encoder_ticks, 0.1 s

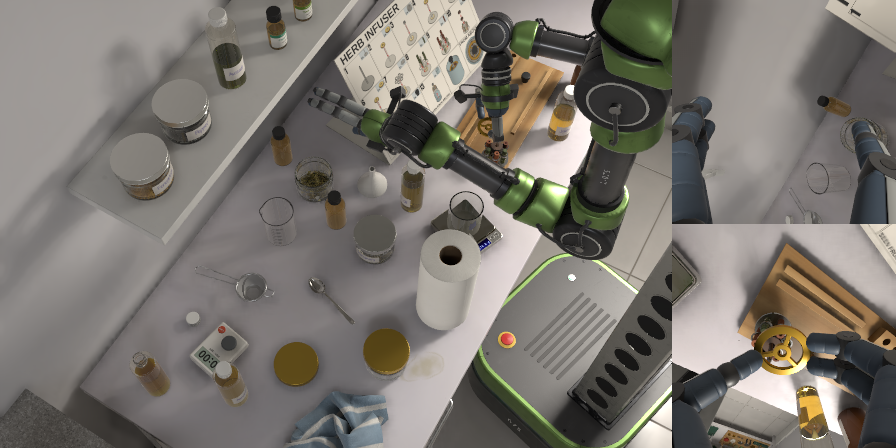R joints -29 8 83 37 -107 70, 407 30 114, 1 0 -100, 82 -58 1, 36, tips 0 -27 129, 12 27 131, -12 26 130. L joints 22 -10 122 21 -84 3, 549 335 305, 92 14 -36, -27 -43 -86, 126, tips 0 75 145, 12 -74 147, -12 -74 147. Torso joints 751. Base. Camera -200 951 1588, 39 -30 -87, -68 -74 -5
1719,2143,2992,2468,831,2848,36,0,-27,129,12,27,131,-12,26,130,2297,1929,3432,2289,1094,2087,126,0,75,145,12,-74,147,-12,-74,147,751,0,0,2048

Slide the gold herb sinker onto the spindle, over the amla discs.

1718,2083,3105,2498,845,2962,22,0,-18,125,12,20,128,-12,21,128,2297,1929,3432,2289,1094,2088,126,0,75,145,12,-74,147,-12,-74,147,751,0,0,2048
